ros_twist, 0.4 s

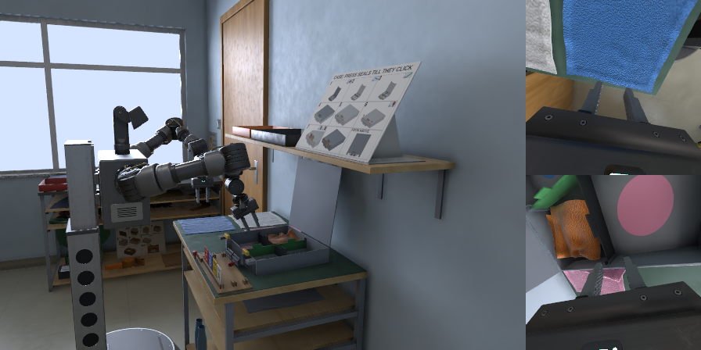R 566 -196 863, 40 -3 -92, -91 5 -40, 37. L 456 240 897, 0 0 -100, -100 5 0, 39. Base. Camera -52 -1699 1381, 40 90 -17, 92 -40 1

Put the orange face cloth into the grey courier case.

right_twist: {linear: {x: -0.079, y: 0.163, z: -0.010}, angular: {x: 0.02, y: 0.26, z: 0.00}}
right_gripper: {position: 0.038}
left_twist: {linear: {x: 0.000, y: 0.001, z: -0.036}, angular: {x: 0.00, y: 0.00, z: 0.00}}
left_gripper: {position: 0.039}
cmd_vel: {linear: {x: 0.000, y: 0.000}, angular: {z: 0.000}}
